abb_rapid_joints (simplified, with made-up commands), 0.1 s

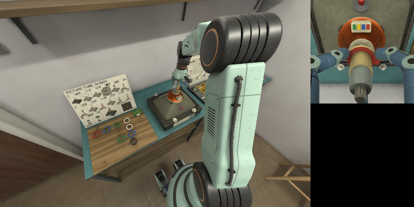R joints 25 20 92 5 59 -88, 456 -212 256, 1 0 -100, 49 87 1, 48, tips 0 -32 147, 28 16 147, -28 16 146. Torso joints 236. Base. Camera 42 175 739, 56 -29 -77, -46 -89 0
MoveAbsJ [25.1,20.2,91.5,5.1,59.3,-87.9], v10, fine, tool0;
g_MoveTo 48.3;
Set_thumb [0.0,-32.4,146.7];
Set_index [27.7,16.4,146.7];
Set_middle [-27.5,16.3,146.4];
Set_torso [236.2];
Set_base [0.0,0.0,0.0];

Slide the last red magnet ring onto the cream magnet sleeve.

MoveAbsJ [25.2,19.9,91.3,5.0,59.7,-87.9], v20, fine, tool0;
Set_thumb [0.0,-31.8,146.5];
Set_index [28.4,16.7,146.7];
Set_middle [-28.1,17.0,146.3];
